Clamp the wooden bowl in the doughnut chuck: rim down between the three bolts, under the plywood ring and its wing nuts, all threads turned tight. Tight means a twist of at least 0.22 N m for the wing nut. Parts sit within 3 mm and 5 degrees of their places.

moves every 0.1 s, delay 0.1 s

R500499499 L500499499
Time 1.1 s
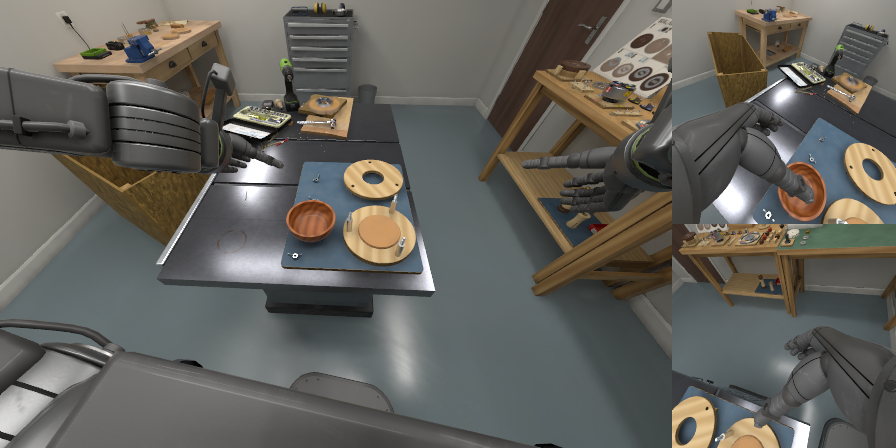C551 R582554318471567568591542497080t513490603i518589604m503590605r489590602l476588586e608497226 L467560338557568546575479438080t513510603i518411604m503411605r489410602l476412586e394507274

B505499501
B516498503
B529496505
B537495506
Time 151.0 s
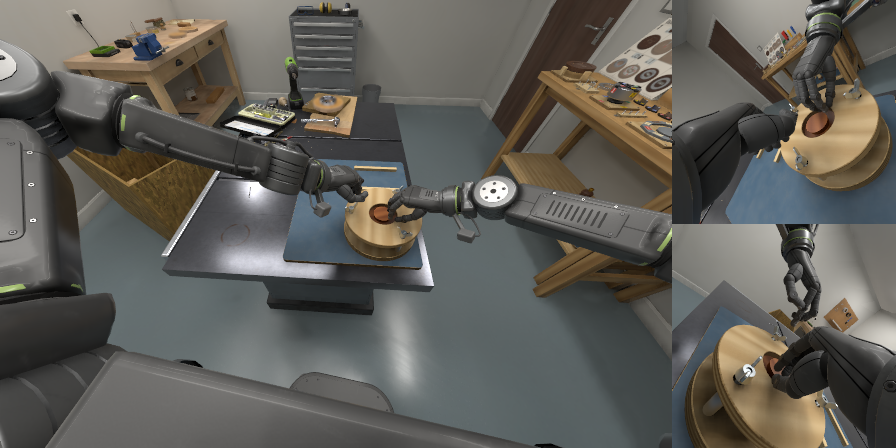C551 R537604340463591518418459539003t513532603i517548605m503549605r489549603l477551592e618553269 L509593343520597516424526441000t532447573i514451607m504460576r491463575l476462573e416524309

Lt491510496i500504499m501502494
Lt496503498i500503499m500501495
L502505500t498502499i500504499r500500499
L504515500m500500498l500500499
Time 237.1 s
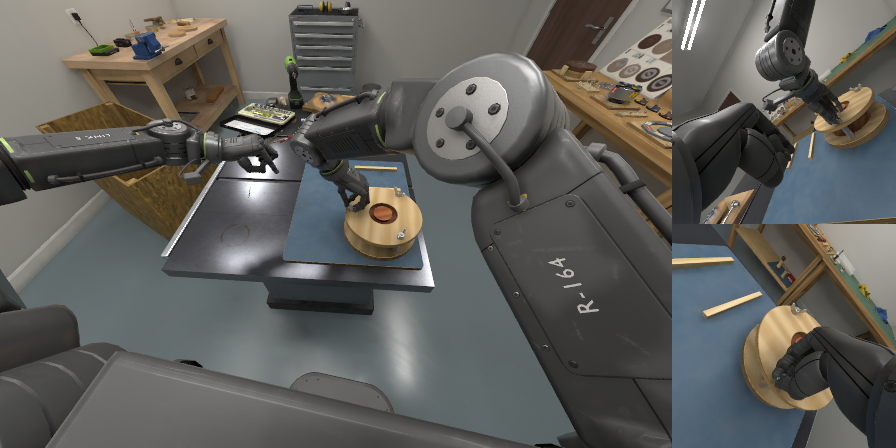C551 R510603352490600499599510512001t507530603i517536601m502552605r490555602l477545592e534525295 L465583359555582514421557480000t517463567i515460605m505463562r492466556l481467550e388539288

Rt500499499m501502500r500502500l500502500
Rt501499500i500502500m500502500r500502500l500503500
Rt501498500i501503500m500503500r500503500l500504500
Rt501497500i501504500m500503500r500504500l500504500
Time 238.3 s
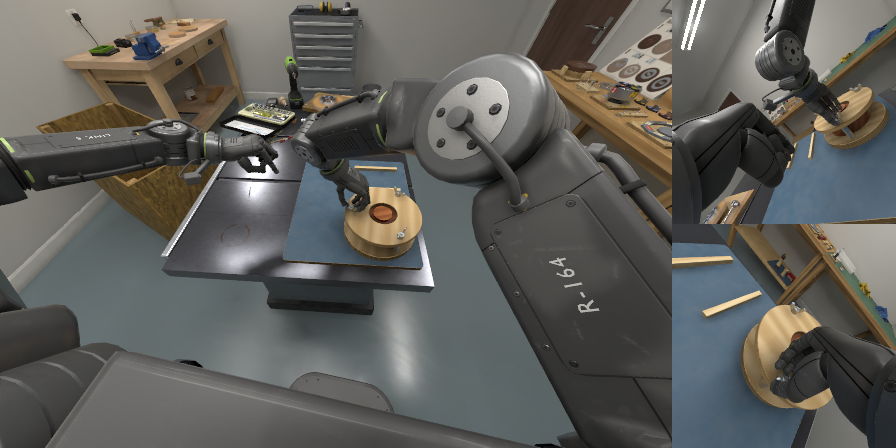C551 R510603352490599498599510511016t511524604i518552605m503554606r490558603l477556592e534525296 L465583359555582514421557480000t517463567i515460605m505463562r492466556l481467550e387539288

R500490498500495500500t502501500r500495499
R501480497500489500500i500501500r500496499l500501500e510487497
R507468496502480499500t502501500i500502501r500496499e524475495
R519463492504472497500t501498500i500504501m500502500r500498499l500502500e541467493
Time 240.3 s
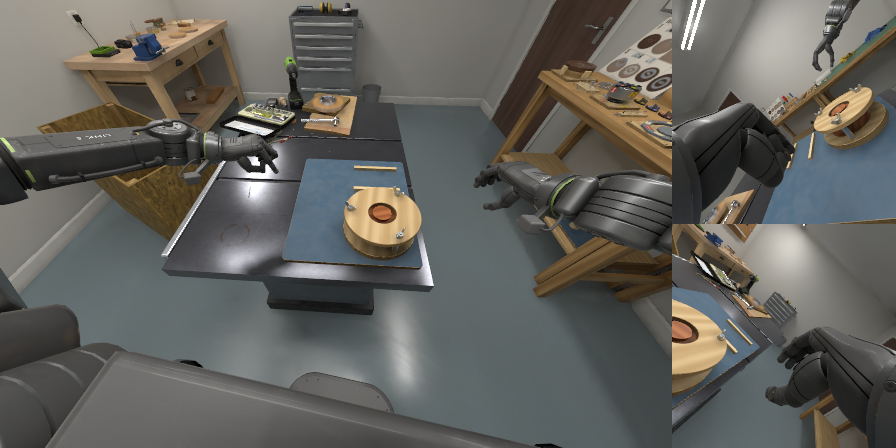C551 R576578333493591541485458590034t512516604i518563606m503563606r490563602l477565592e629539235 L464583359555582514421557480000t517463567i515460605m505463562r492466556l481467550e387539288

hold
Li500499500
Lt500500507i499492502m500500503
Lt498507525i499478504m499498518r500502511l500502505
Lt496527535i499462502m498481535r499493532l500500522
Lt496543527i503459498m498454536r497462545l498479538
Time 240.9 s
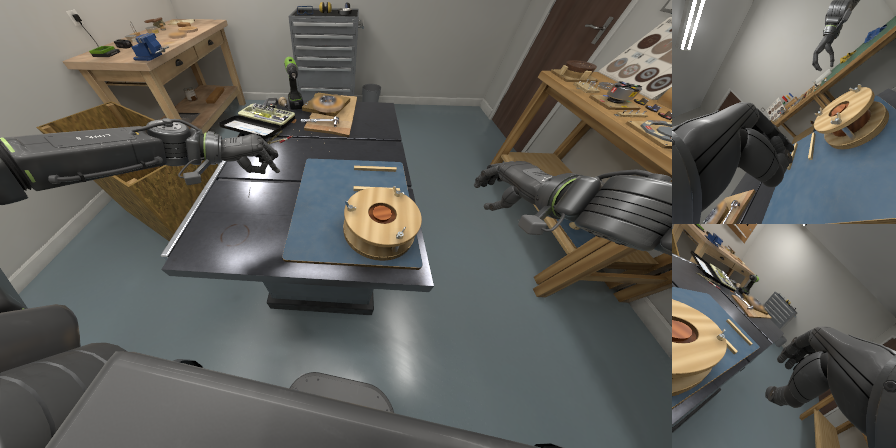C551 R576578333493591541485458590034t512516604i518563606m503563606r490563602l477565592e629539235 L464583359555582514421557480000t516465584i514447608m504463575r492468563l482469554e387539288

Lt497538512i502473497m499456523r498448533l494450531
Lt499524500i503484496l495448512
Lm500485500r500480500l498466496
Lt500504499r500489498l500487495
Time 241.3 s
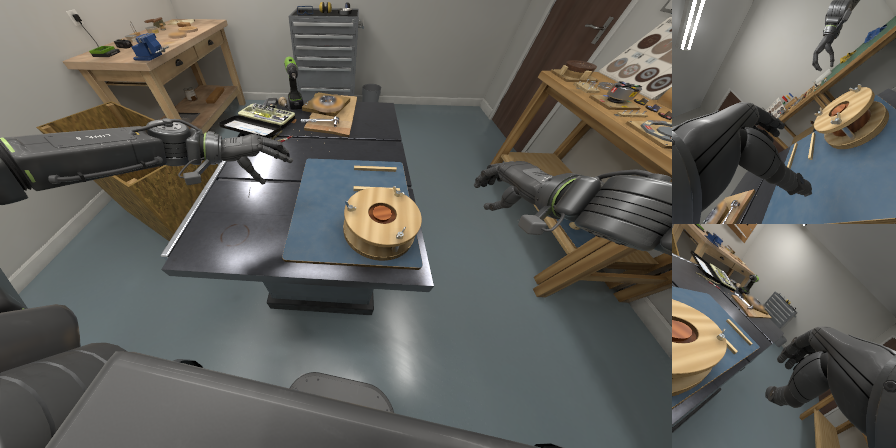C551 R576578333493591541485458590034t512516604i518563606m503563606r490563602l477565592e629539235 L464583359555582514421557480080t513508604i517413605m503417606r489418604l476420589e387539288

Ll500495498
hold
hold
hold
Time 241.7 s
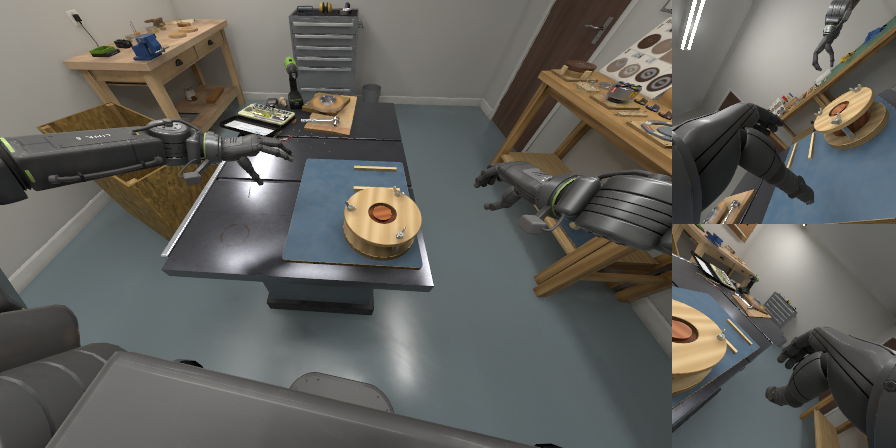C551 R576578333493591541485458590034t512516604i518563606m503563606r490563602l477565592e629539235 L464583359555582514421557480080t513511603i517411604m503411605r489410602l476413586e387539288

hold
hold
hold
hold
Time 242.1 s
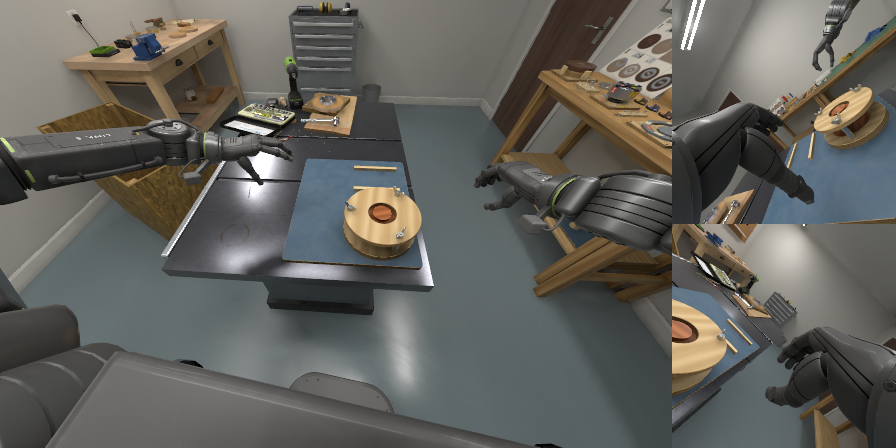C551 R576578333493591541485458590034t512516604i518563606m503563606r490563602l477565592e629539235 L464583359555582514421557480080t513511603i517411604m503411605r489410602l476413586e387539288

hold
hold
hold
hold
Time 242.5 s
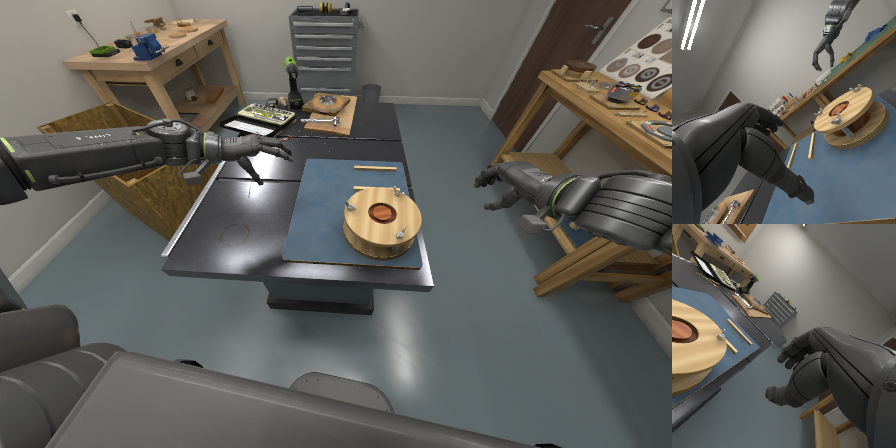C551 R576578333493591541485458590034t512516604i518563606m503563606r490563602l477565592e629539235 L464583359555582514421557480080t513511603i517411604m503411605r489410602l476413586e387539288

done
